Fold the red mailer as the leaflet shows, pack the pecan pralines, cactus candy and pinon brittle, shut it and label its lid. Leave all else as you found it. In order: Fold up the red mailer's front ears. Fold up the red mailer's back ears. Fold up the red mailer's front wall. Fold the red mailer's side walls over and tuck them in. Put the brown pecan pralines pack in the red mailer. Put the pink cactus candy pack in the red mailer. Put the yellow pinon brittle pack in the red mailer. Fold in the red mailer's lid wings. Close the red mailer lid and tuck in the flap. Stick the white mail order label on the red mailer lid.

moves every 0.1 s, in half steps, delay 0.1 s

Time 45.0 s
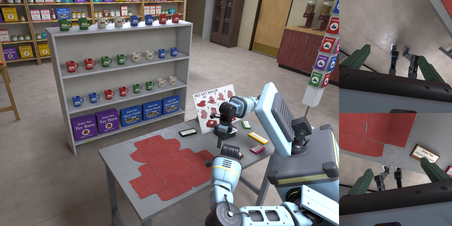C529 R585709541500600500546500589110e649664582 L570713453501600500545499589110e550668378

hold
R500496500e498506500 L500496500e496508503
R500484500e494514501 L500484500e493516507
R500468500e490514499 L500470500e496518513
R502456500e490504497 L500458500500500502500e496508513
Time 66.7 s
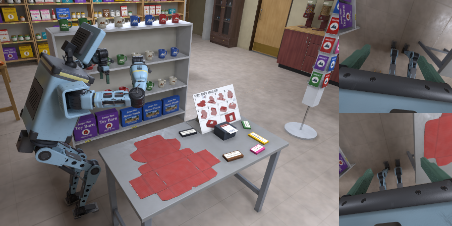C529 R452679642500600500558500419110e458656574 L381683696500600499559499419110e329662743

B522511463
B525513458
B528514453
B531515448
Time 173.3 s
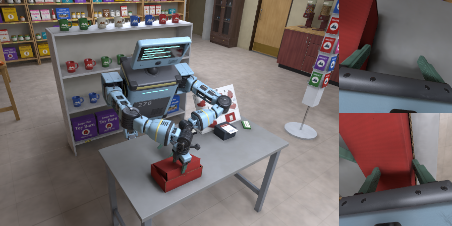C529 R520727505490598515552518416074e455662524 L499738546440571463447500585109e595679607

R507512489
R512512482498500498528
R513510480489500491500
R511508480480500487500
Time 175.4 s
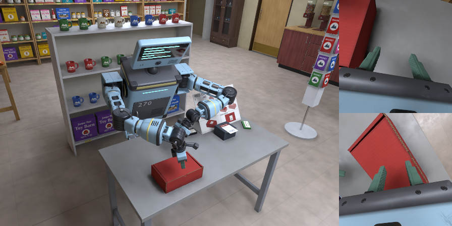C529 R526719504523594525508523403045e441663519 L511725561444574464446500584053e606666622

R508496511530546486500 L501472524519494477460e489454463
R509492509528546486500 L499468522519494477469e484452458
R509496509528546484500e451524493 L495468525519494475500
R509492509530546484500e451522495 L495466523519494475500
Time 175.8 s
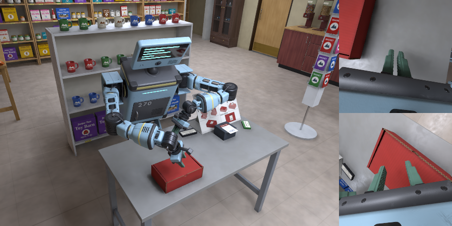C529 R527718507544584532478545413045e431668517 L512718567459587473442498581000e602656613

R509494509530546484500e451522497 L493466523519494477500
R509496507528546484500 L495466523519492477500
R509492505530548486500 L495466523519492475500
R507494505530548486500 L495464525519494475500
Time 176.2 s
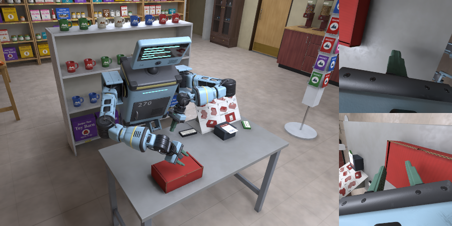C529 R529717508565570530458566438045e420673516 L511710572477596484437498578000e595644603

R507494505528546484500 L493462525519494477500
R506494503528546484500e458510502 L493462523519494477500
R506494503528546486500 L495466521517494478500
R506494501524540487500 L498480514510496487500
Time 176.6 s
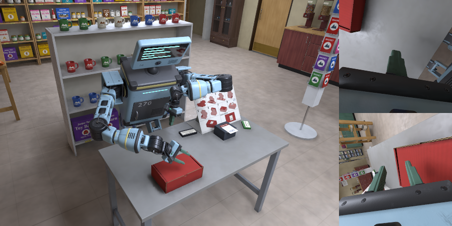C529 R531716509581556517450582472045e412675517 L509701577496600497433499574000e585634595

R506496501521534489500e485476496
R504498499519530491500e495462493
R502496500511518494500 L500500500
R500500500506506497500
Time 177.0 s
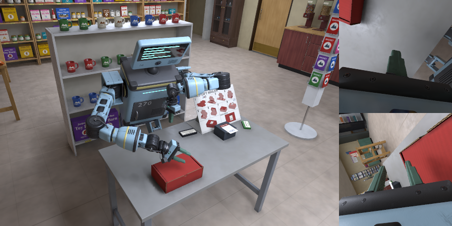C529 R532714510588547504453588496045e410670516 L509700579500600500432500573000e584633594

R500500500
hold
hold
B499502506
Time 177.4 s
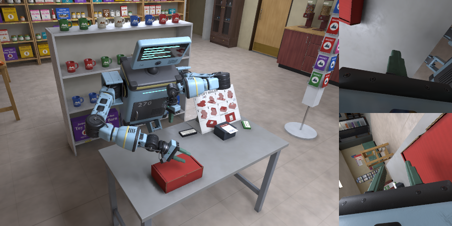C529 R532714510588547504454589498045e409670516 L509700578500600500432500574000e584633594

B497507517
B494513532
B491518545
B488521556
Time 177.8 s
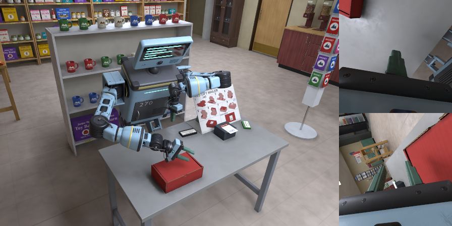C529 R543714518588546510454589495045e424670516 L516700585500600500427500569000e591633610

B487524564
B486526569
B485527570
B485527571
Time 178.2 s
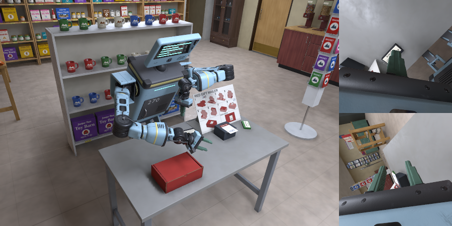C529 R573714546584547527456588486045e458670521 L533700607500600500415500553000e602633647

B486525567
B488522559
B490519549
B493515537
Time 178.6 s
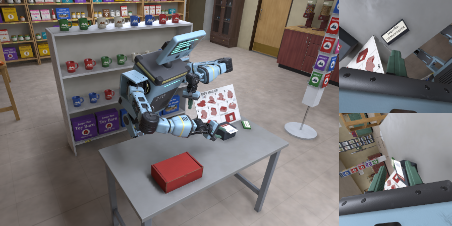C529 R594714577578547542459588478045e481670529 L544700629500600500407500537000e605633675

B496509524
B498504511
hold
hold
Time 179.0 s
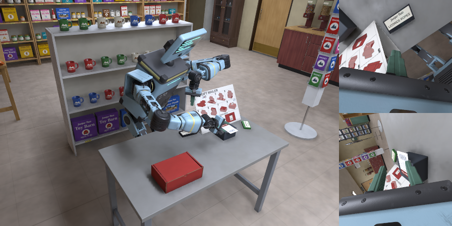C529 R602714592574547548461588475045e493670535 L548700639500600500404500529000e604633691

hold
hold
R508532515505500491500
R518564528512500482500
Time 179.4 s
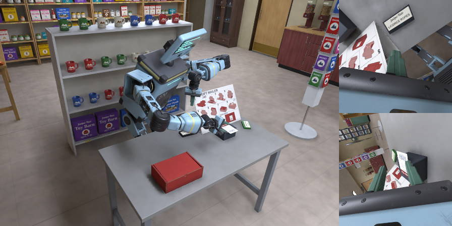C529 R602714591574547548461588475045e493670534 L548700639500600500404500529000e604633691

R523572533513500480500
R527560533512500482500
R535548536510502485500
R550534542507502489500
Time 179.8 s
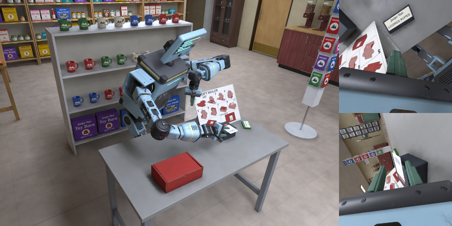C529 R607728598579532552473595483045e494693543 L548700639500600500404500529000e604633691

R549520536503500494500
R533508524
R515504510
hold
